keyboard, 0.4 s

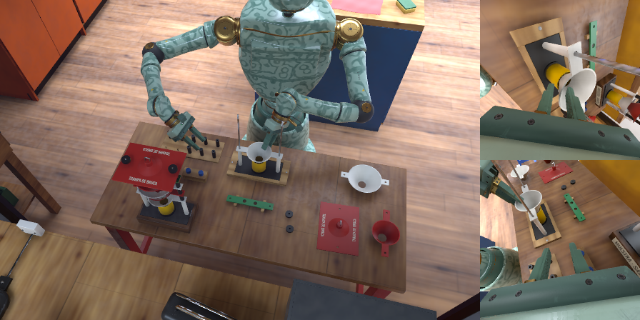R -193 1197 909, 65 69 -31, -43 0 -90, 36. L 73 1244 925, -37 84 -39, -59 -54 -61, 24. Base. Camera 1365, -2 82 57, 100 3 0

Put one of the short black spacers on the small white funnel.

R> a23 f21 w18 i1 q12 j3 L> d37 r27 w7
